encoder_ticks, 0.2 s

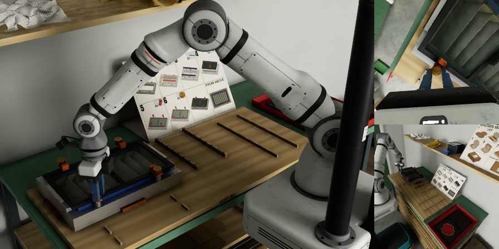R joints -46 44 92 0 43 8, 469 427 101, 0 0 -100, 61 -79 0, 23. Torso joints 586. Camera -490 947 886, 66 -58 -48, -66 -75 -1
1522,2554,3092,2048,2542,2143,23,586

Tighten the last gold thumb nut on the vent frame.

1518,2554,3091,2047,2544,2372,0,586
